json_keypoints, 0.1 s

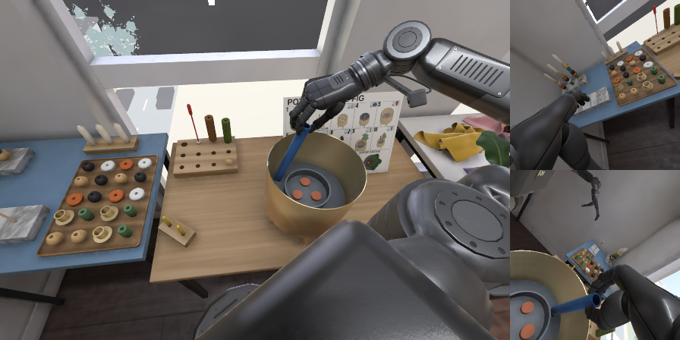R 293 -362 343, 21 22 -95, 32 91 28, 16, tips 16 32 124, 23 64 125, 7 63 124, -10 43 56, -22 42 51. L 371 402 340, 0 0 -100, -97 26 0, 96, tips 14 31 112, 21 -124 112, 4 -125 113, -13 -125 110, -29 -121 89. Base. Head -36 52. Camera 62 -44 676, 48 -36 -80, -59 -81 1
{"right": {"points": [267.8, -387.7, 457.4, 287.5, -378.2, 338.0, 299.1, -345.4, 348.0], "thumb": [15.5, 31.9, 123.6], "index": [23.3, 63.7, 125.1], "middle": [6.5, 62.5, 124.5], "ring": [-10.2, 42.8, 55.6], "little": [-21.7, 41.6, 50.9]}, "left": {"points": [370.9, 402.4, 459.5, 314.4, 416.9, 339.6, 426.6, 387.3, 339.4], "thumb": [14.5, 30.8, 112.4], "index": [21.3, -124.0, 112.0], "middle": [4.4, -124.6, 113.3], "ring": [-12.7, -125.1, 109.9], "little": [-29.3, -120.6, 88.7]}, "base": [0.0, 0.0, 0.000], "head": [-0.629, 0.904]}

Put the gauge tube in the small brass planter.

{"right": {"points": [268.4, -387.2, 454.2, 290.3, -371.3, 336.8, 297.0, -352.3, 342.5], "thumb": [16.7, 53.9, 115.6], "index": [21.8, 51.3, 120.6], "middle": [5.5, 52.5, 120.4], "ring": [-10.7, 42.4, 55.8], "little": [-21.2, 41.0, 51.3]}, "left": {"points": [371.2, 402.5, 459.4, 314.7, 417.1, 339.6, 426.8, 387.4, 339.3], "thumb": [14.5, 30.9, 112.4], "index": [21.2, -124.3, 111.2], "little": [-29.2, -121.0, 88.4]}, "head": [-0.627, 0.903]}
